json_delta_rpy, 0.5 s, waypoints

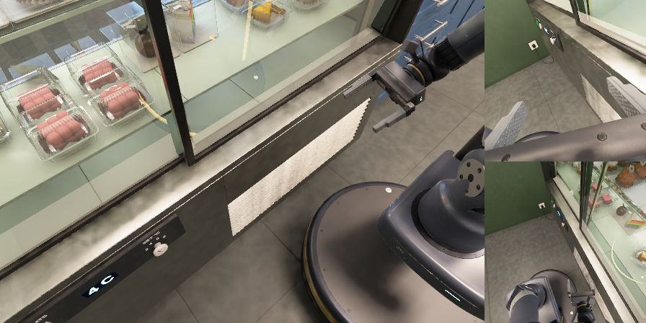R 26 -292 722, 85 -28 -45, -31 -95 0, 110. Camera 556 -81 1235, -34 -46 -82, -77 64 -3

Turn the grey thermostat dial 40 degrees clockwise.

{"arm": {"position": {"x": 195.3, "y": -26.8, "z": -49.3}, "rotation": {"roll": 5.2, "pitch": 29.6, "yaw": -11.7}}}
